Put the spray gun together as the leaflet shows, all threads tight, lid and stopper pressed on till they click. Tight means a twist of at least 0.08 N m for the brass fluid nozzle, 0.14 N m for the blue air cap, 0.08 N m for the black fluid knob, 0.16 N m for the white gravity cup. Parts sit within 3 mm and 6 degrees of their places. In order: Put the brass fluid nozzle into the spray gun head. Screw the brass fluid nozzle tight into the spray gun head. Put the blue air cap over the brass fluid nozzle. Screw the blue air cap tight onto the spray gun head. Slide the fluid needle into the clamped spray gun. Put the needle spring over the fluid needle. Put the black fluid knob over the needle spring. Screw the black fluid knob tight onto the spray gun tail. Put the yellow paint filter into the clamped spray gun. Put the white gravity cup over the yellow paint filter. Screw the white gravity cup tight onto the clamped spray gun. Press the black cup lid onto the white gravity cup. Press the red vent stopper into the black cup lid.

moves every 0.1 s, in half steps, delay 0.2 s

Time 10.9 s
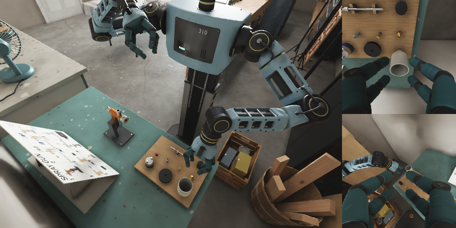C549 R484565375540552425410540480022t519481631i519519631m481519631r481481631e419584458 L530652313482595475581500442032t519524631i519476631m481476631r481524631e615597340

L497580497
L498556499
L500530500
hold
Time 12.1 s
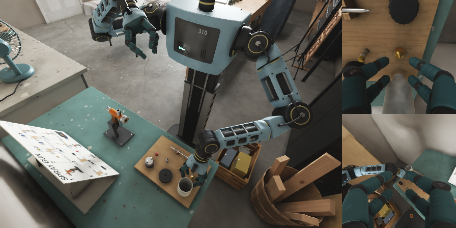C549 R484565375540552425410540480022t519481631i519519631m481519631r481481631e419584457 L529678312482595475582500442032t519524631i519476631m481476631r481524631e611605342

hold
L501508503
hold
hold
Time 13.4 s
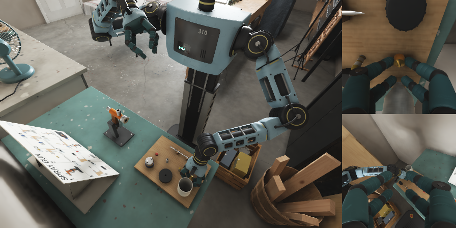C549 R484565375540552425410540480022t519481631i519519631m481519631r481481631e419584457 L529682312482595475582500442014t519515630i519485630m481493628r481507628e610607343

L503462509499500502500
L497450520503500509500
L490444537506498519500t500495498i500508497m500501499r500499499
L477442558515496532500t500494498i500510497m500503499r500497499
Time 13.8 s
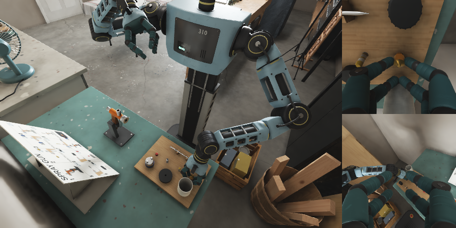C549 R484565375540552425410540480022t519481631i519519631m481519631r481481631e419584457 L529675314479595476582503442015t519516631i519485631m481492629r481508629e612605342

L468440578519496544500t500492497i500512496m500504498r500496498
L459438592524496554500t500491497i500513495m500505498r500495498e550468515
L454434599529496558500i500515494m500507497r500493497
L448434599532498561500t500489496i500517493m500508496r500492496
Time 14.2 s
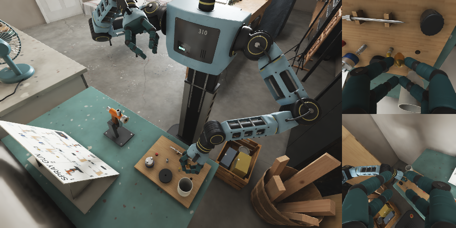C549 R484565375540552425410540480022t519481631i519519631m481519631r481481631e419584457 L523666325459590483580526446014t519515630i519485631m481493628r481507628e620600345

L442438592535498560500
L432444578537500561500
L421448566537502559500t500490496
L409454552540504558500e472530497
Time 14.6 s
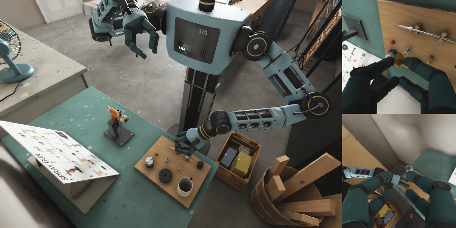C549 R484565375540552425410540480022t519481631i519519631m481519631r481481631e419584457 L511654343427569501562566458013t519515630i519485631m481494628r481506628e625598347

L398460540540504558500e451540490
L387466521540506556500e431564498
L377470509541506554500e411598527
L373472502540508551500e392622557
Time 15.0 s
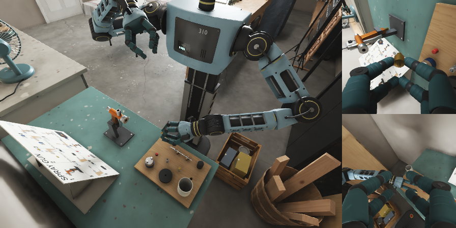C549 R484565375540553425410540480022t519481631i519519631m481519631r481481631e419584457 L495648349411543515538588473013t519515630i519485631m481494628r481506628e618605347

L375472501540510551500e376620575
L391478504534508543500e377594571
L408482509527506534500e391560554
L431490517516504520500
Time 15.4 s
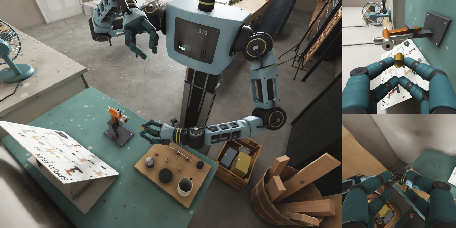C549 R484565375539553425410539480022t519481631i519519631m481519631r481481631e419584457 L473642349405511528510599494013t519515630i519485631m481494628r481506628e598624357

L451494521
L473498518
L489498509
Lt500494498i500511495m500502499r500498499
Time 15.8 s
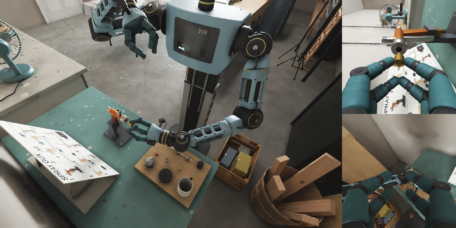C549 R484565375540552425410540480022t519481631i519519631m481519631r481481631e419584458 L463641353405501530501600501013t519515630i519485631m481494628r481506628e587629361

Lt500497499i500507497m500498501r500502501
hold
L501498503499500502500t500496499
L501500504501500503500
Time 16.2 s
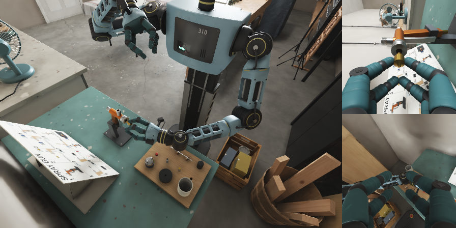C549 R484565375540552425410540480022t519481631i519519631m481519631r481481631e419584458 L463641352405501530501600501015t519516631i519485631m481492629r481508629e587629361

L500500506503498503500
L497500508503498503500
L495498509
L496500507
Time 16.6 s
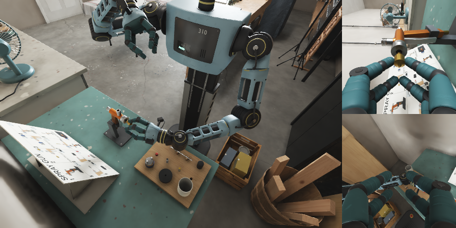C549 R484565375540552425410540480022t519481631i519519631m481519631r481481631e419584458 L462641353404499529499600502015t519516631i519485630m481492629r481508629e586629362

hold
hold
hold
hold
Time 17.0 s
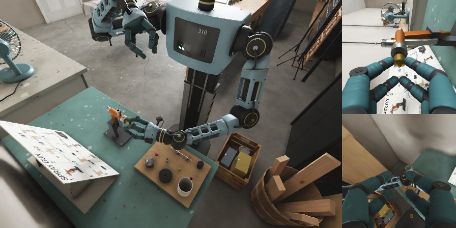C549 R484565375540552425410540480022t519481631i519519631m481519631r481481631e419584458 L461641354404499529499600502015t519516631i519485630m481492629r481508629e585630363

L501496503498500499500
L501496503499502497500
L499496502
L499498502
L499498504
L498498506
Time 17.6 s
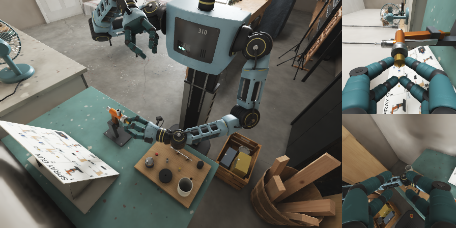C549 R484565375540552425410540480022t519481631i519519631m481519631r481481631e419584458 L461641354404500530500600502015t519516631i519485630m481492629r481508629e585629362

L496498507
L494500506
L496500505
L499498504t500495498i500506498
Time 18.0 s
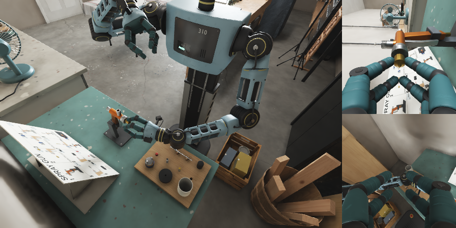C549 R484565375540552425410540480022t519481631i519519631m481519631r481481631e419584458 L460641355404500530500600502015t519516631i519485630m481492629r481508629e585629362

Lt500494498i500507498m500501499r500499499
Lt500495498i500506498m500500499r500500499
Li500507497m500501499r500499499
L501498503492500504500t500493498i500510497m500503499r500497499
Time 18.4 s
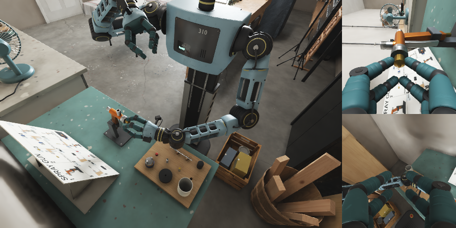C549 R484565375540552425410540480022t519481631i519519631m481519631r481481631e419584458 L460641355405500530500600502015t519516630i519485630m481492628r481508628e584629362

L501494504461500527500t500491497i500512496m500505498r500495498
L501490504425500555500t500490497i500513495m500506498r500494498
L503486505398498573500t500489496i500515494m500507497r500493497
L504486508388498583500i500516493m500508496r500492496
L507488511385498584500
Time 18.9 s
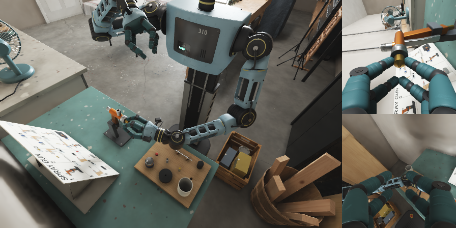C549 R484565375540553425410540480022t519481631i519519631m481519631r481481631e419584458 L460640355406490532481595474014t519515630i519485631m481494628r481506628e580632369

L506490513385498584500
L508492513385498584500
L508496515384500583500
L508498515384500583500
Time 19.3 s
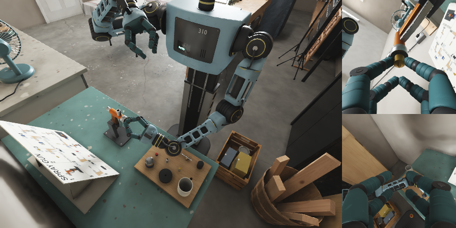C549 R484565375540552425410540480022t519481631i519519631m481519631r481481631e419584458 L461638357416471546446539425013t519515630i519485631m481494627r481506627e568631371

L508502515384500583500
L508504513384500583500
L506506513384500583500
L505508510384500582500
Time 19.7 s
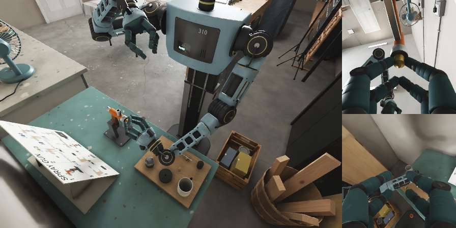C549 R484565375540552425410539480022t519481631i519519631m481519631r481481631e419584458 L463638360431472567448455427013t519515630i519486630m481494627r481506627e558625364

L504510508389502579500
L503510505409502564500
L501506504434502547500e501498496
L501504504453500535500
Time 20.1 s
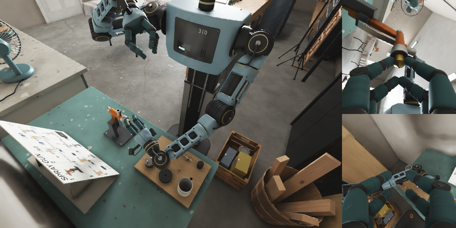C549 R484565375540552425410540480022t519481631i519519631m481519631r481481631e419584458 L464640361440492580484404478013t519515630i519485630m481494627r481506627e556621359

L501504504459500528500
L501504503461500529500
L499504502461500527500
L499504502461500527500
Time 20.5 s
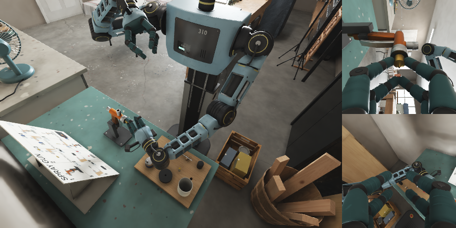C549 R484565375540552425410540480022t519481631i519519631m481519631r481481631e419584457 L464641361441503581505400508013t519515630i519485630m481494627r481506627e558622359

L499502502461500527500
L499502502461500527500
L499502502461500527500
L499502502461500527500
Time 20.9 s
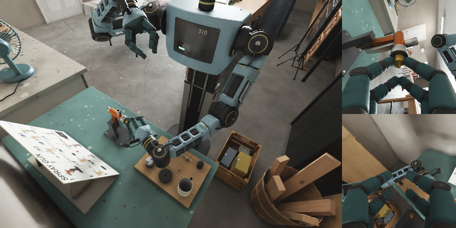C549 R484565375540552425410540480022t519481631i519519631m481519631r481481631e419584458 L464643361439513578523409533013t519515630i519485630m481494627r481506627e561623359

L497504501461500529500
L498502499461502529500
L498502499461500527500
L498502499461500527500
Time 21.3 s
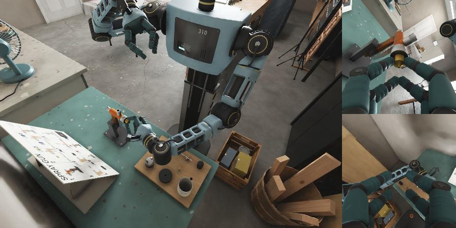C549 R484565375540552425410540480022t519481631i519519631m481519631r481481631e419584457 L463643361437520575536422551013t519515630i519485630m481494627r481506627e563624359

L498502499461500527500
L498502499461500527500
L498502499456500530500
L495502496436500546500e524514516
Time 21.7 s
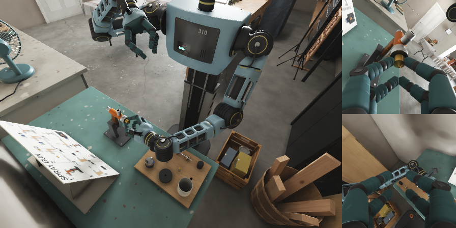C549 R484565375540552425410540480022t519481631i519519631m481519631r481481631e419584458 L463644360433526570547443567013t519515630i519485630m481494627r481506627e567626360

L494502494417500559500
L495500496433500549500
L498500499461500527500
hold
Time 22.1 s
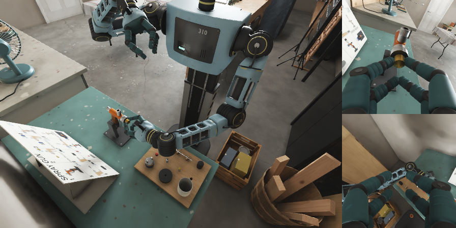C549 R484565375540552425410540480022t519481631i519519631m481519631r481481631e419584458 L462645358424532557557492581013t519515630i519485630m481494627r481506627e572628363

L499498502
hold
Lt500492497i500512495m500505497r500495497
Lt500497499i500504498m500502499r500498499
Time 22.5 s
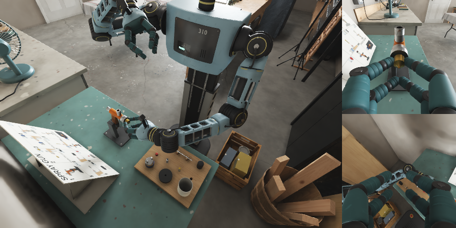C549 R484565375540552425410540480022t519481631i519519631m481519631r481481631e419584458 L462645358423532555558500582015t519515630i519485630m481494627r481506627e572629363

Lt500501500i500499500m500499500r500501500
Lt500503500i500497500m500497500r500503500
Lt500505500i500495500m500495500r500505500
hold
Lt500502500m500493501r500507501
Lt500501500m500492502r500508502
L504500501508500496500t500501501m500492503r500508503
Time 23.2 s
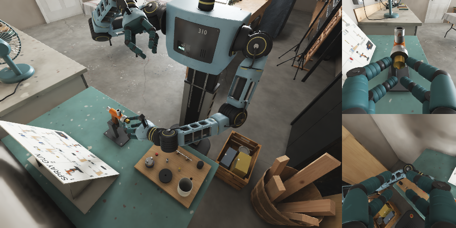C549 R483565375540552425410540480022t519481631i519519631m481519631r481481631e419584458 L461645359423532555558499582024t519520630i519480630m481488628r481512628e572629363

L507500504539500479500i500499501m500493503r500507503
L508498509573498457500
L509496511599496442500
L508494513608494437500e466492501
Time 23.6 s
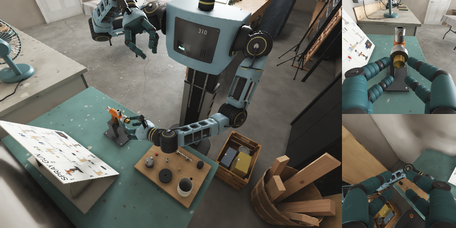C549 R484565375540552425410540480022t519481631i519519631m481519631r481481631e419584458 L462645359425530559557485581026t519521631i519479631m481481631r481519631e570628362

L511490512608492435500m500499500r500501500e472496508
L508486513609490433500e481500513
L509484511608490430500e492504512
L506484508606488428500
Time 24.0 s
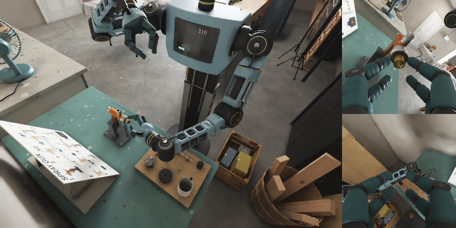C549 R483565375540552425410540480022t519481631i519519631m481519631r481481631e419584458 L463643361431512571531416545027t519521631i519478631m481479631r481521631e566627363

L505484504604488427500
L502482501603486425500
L501482498602488422500
L499482496602488422500
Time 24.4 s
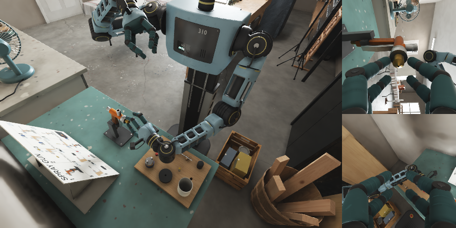C549 R483565375540552425410540480022t519481631i519519631m481519631r481481631e419584458 L463640362428499570493401492027t519521631i519478631m481479631r481521631e567629365

L496482494601490420500
L495484490599492419500e517502499
L492488487597494417500
L490492486597496417500
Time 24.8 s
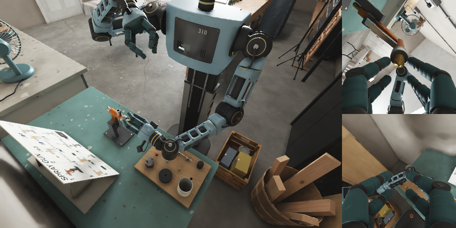C549 R484565375540552425410540480022t519481631i519519631m481519631r481481631e419584458 L462637361422495562454437437027t519521631i519478631m481479631r481521631e571630366

L490496486599498417500
L491500484602500420500
L492504485604500423500
L492506485603500425500
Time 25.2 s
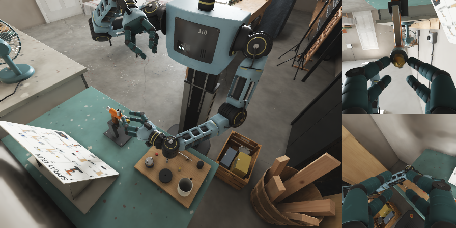C549 R484565375540552425410540480022t519481631i519519631m481519631r481481631e419584458 L460636358419500558443520421027t519521631i519478631m481479631r481521631e572628362

L494512487603500425500e486490485
L495514490605500425500
L496516494604500427500
L499518497604500427500
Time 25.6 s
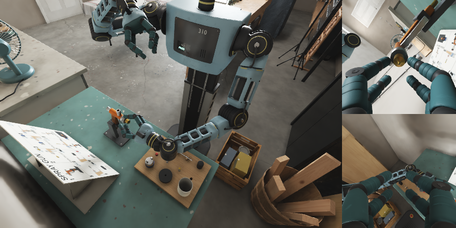C549 R484565375540552425410540480022t519481631i519519631m481519631r481481631e419584458 L459638356419500558463578449027t519521631i519478631m481479631r481521631e570626359

L501520498603500425500
L504518501597500429500
L504512501569500451500
L503506503535500476500
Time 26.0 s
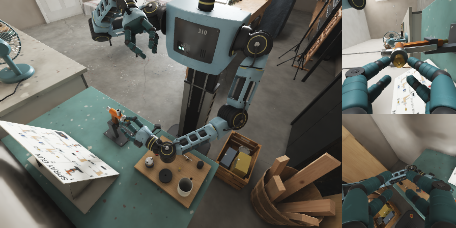C549 R484565375540552425410540480022t519481631i519519631m481519631r481481631e419584457 L458641355418500558505600508027t519521631i519479631m481479631r481521631e570625357

hold
hold
hold
Lt500494500i500506500m500506500r500494500
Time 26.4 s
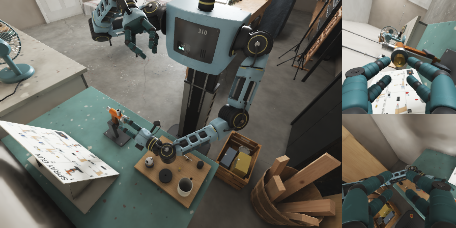C549 R484565375540552425410540480022t519481631i519519631m481519631r481481631e419584457 L458643355418499558521593530027t519521631i519479631m481479631r481521631e570624356

Lm500510500r500490500
L504498501t500494500i500506500m500505500r500495500
Li500506500m500505500r500495500
Lt500498499i500502499m500502499r500498499
Lt500494497i500509496m500508497r500492497
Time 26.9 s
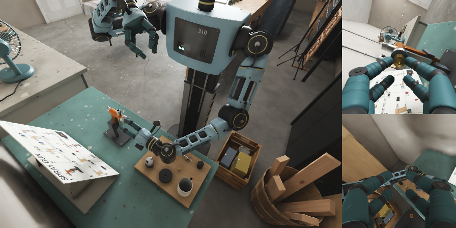C549 R484565375540552425410540480022t519481631i519519631m481519631r481481631e419584457 L458643355418500558521593530017t518516632i519484632m481485631r481515631e570625356

Lt500489495i500515493m500514494r500486494
Lt500487495i500518492m500516493r500484493
L504496499494500504500
L503490499461500527500
